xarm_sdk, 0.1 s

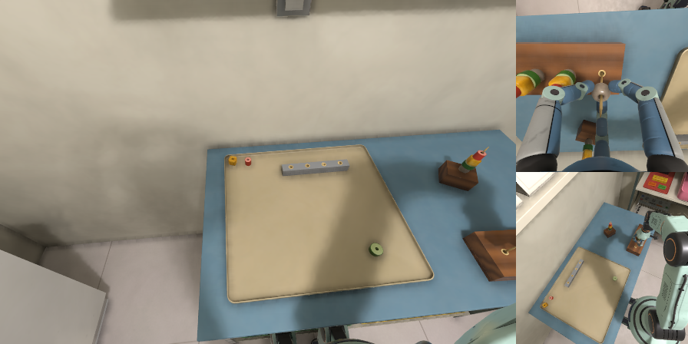R 191 -477 927, -1 0 -100, 55 84 0, 25, tips 0 -22 146, 18 9 146, -17 10 146. Base. Camera 50 201 1469, 61 -7 -79, -11 -99 0
arm.set_servo_cartesian([190.6, -477.0, 927.5, 180.0, -0.5, 146.6])
arm.set_gripper_position(149)
arm.move_thumb(0.0, -21.7, 146.2)
arm.move_index(17.6, 9.4, 146.3)
arm.move_middle(-17.1, 9.7, 146.2)
base.move(0.0, 0.0, 0.0)

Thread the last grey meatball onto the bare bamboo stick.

arm.set_servo_cartesian([189.7, -475.9, 893.5, 180.1, -0.3, 146.6])
arm.set_gripper_position(62)
arm.move_thumb(0.0, -19.7, 145.2)
arm.move_index(12.6, 8.4, 144.3)
arm.move_middle(-14.1, 7.7, 145.2)
base.move(0.0, -0.2, 0.0)
